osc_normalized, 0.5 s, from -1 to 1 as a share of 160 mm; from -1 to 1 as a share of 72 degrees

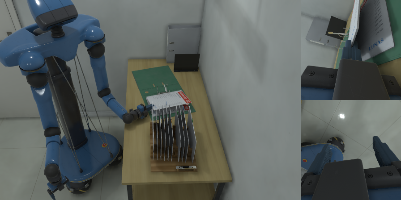R 459 -443 713, 0 0 -100, 0 -100 0, 94. L 444 380 834, 11 99 -8, 19 -10 -98, 2. Base. Camera 1364 -660 2155, -50 55 -67, 74 67 1

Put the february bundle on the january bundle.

[0.000, 0.000, 0.000, 0.000, 0.000, 0.000, -1.00, -0.005, 0.000, -0.014, -0.018, -0.019, -0.001, 0.72, 0.000, 0.000, 0.000]
